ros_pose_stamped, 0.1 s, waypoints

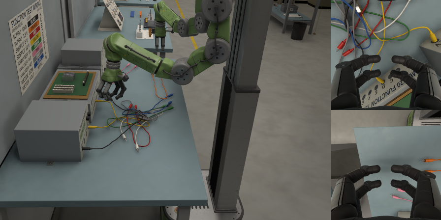R 250 -545 94, 0 0 -100, -1 100 0, 20, tips 18 -18 131, 18 18 130, -18 18 130, -18 -18 130. L 493 123 87, 9 10 -99, 68 72 13, 21, tips 18 19 130, 18 -18 130, -18 -18 130, -18 18 130. Base. Camera 354 1445 781, -7 -87 -49, -100 5 5
right_pose: {position: {x: 0.2503, y: -0.5449, z: 0.0937}, orientation: {x: 0.004, y: -1.000, z: 0.000, w: 0.002}}
right_gripper: {position: 0.0199}
right_thumb: {thumb_x: 0.0184, thumb_y: -0.0180, thumb_z: 0.1307}
right_index: {index_x: 0.0184, index_y: 0.0179, index_z: 0.1302}
right_middle: {middle_x: -0.0184, middle_y: 0.0179, middle_z: 0.1302}
right_ring: {ring_x: -0.0184, ring_y: -0.0179, ring_z: 0.1303}
left_pose: {position: {x: 0.4929, y: 0.1235, z: 0.0875}, orientation: {x: 0.370, y: 0.927, z: 0.063, w: 0.021}}
left_gripper: {position: 0.0209}
left_thumb: {thumb_x: 0.0182, thumb_y: 0.0186, thumb_z: 0.1303}
left_index: {index_x: 0.0184, index_y: -0.0183, index_z: 0.1300}
left_middle: {middle_x: -0.0184, middle_y: -0.0184, middle_z: 0.1305}
left_ring: {ring_x: -0.0184, ring_y: 0.0184, ring_z: 0.1304}
base: {forward: 0.0000, left: 0.0000, turn_left: 0.000}

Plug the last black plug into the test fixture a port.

right_pose: {position: {x: 0.2498, y: -0.5445, z: 0.0941}, orientation: {x: 0.000, y: -1.000, z: 0.000, w: 0.001}}
right_gripper: {position: 0.0205}
right_thumb: {thumb_x: 0.0184, thumb_y: -0.0179, thumb_z: 0.1307}
right_index: {index_x: 0.0184, index_y: 0.0181, index_z: 0.1298}
right_middle: {middle_x: -0.0184, middle_y: 0.0181, middle_z: 0.1298}
right_ring: {ring_x: -0.0184, ring_y: -0.0182, ring_z: 0.1298}
left_pose: {position: {x: 0.5012, y: 0.0579, z: 0.0867}, orientation: {x: 0.449, y: 0.890, z: 0.070, w: 0.035}}
left_gripper: {position: 0.0215}
left_thumb: {thumb_x: 0.0182, thumb_y: 0.0179, thumb_z: 0.1304}
left_index: {index_x: 0.0184, index_y: -0.0188, index_z: 0.1301}
left_middle: {middle_x: -0.0184, middle_y: -0.0193, middle_z: 0.1305}
left_ring: {ring_x: -0.0184, ring_y: 0.0180, ring_z: 0.1305}
base: {forward: 0.0005, left: 0.0002, turn_left: 0.000}
